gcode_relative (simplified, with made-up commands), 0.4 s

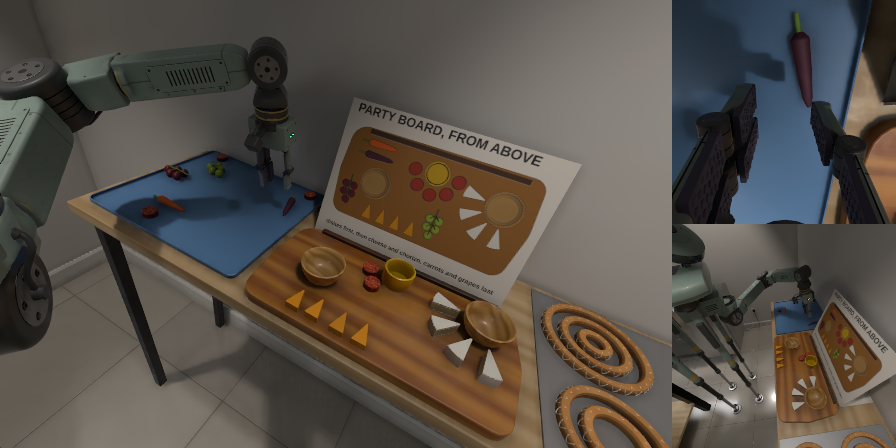R 685 -183 93, 15 -7 -99, -23 -97 3, 39. Base. Camera 83 -346 435, 81 1 -58, 13 -98 16

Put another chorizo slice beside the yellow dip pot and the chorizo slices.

G91 G1 X61.3 Y71.5 Z-0.1 A0.1 B-0.1 C0.9 S39.1
